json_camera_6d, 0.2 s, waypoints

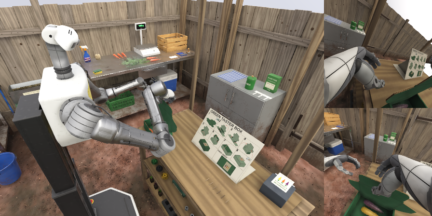R 19 -52 1270, -23 54 81, 85 -30 44, 40, tips 14 23 134, 25 79 135, 7 79 135, -11 79 132. L 2 -62 1471, 41 83 -37, -89 26 -38, 47, tips 13 -19 134, 25 -82 135, 6 -83 135, -12 -83 131. Base. Camera 1822, 0 -82 -57
{"right": {"position": [0.019, -0.052, 1.270], "rotation": [-0.481, -0.787, 0.387, 0.846, -0.300, 0.442], "gripper": 0.040, "thumb": [0.014, 0.023, 0.134], "index": [0.025, 0.079, 0.135], "middle": [0.007, 0.079, 0.135], "ring": [-0.011, 0.079, 0.132]}, "left": {"position": [0.002, -0.062, 1.471], "rotation": [0.216, -0.485, -0.847, -0.887, 0.265, -0.378], "gripper": 0.047, "thumb": [0.013, -0.019, 0.134], "index": [0.025, -0.082, 0.135], "middle": [0.006, -0.083, 0.135], "ring": [-0.012, -0.083, 0.131]}, "base": [0.000, 0.000, 0.000]}

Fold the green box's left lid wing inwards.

{"right": {"position": [0.019, -0.035, 1.282], "rotation": [-0.480, -0.787, 0.386, 0.846, -0.300, 0.440], "gripper": 0.031, "thumb": [0.015, 0.028, 0.134], "index": [0.025, 0.073, 0.135], "middle": [0.007, 0.072, 0.135], "ring": [-0.011, 0.073, 0.132]}, "left": {"position": [0.002, -0.062, 1.471], "rotation": [0.216, -0.486, -0.847, -0.887, 0.265, -0.378], "gripper": 0.047, "thumb": [0.014, -0.019, 0.134], "index": [0.025, -0.083, 0.136], "middle": [0.006, -0.083, 0.135], "ring": [-0.012, -0.083, 0.131]}, "base": [0.000, 0.000, 0.000]}
